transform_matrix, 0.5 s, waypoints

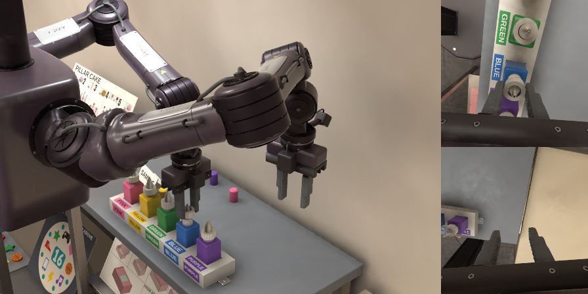R 466 -323 246, 0 0 -100, 23 -97 0, 42. L 383 -71 124, 0 1 -100, 100 9 0, 31. Base. Camera -328 -1072 920, 56 69 -46, 78 -63 0
right matrix: 0.972 0.233 -0.002 0.466 0.233 -0.972 0.000 -0.323 -0.002 0.000 -1.000 0.246; gripper: 0.042
left matrix: -0.091 0.996 0.001 0.383 0.996 0.091 0.006 -0.071 0.006 0.002 -1.000 0.124; gripper: 0.031
base: 0.000 0.000 0.000

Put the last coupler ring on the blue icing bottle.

right matrix: 0.972 0.233 -0.003 0.466 0.233 -0.972 0.000 -0.323 -0.003 0.000 -1.000 0.247
left matrix: -0.734 0.679 0.003 0.382 0.679 0.734 0.004 -0.071 0.001 0.005 -1.000 0.113; gripper: 0.025
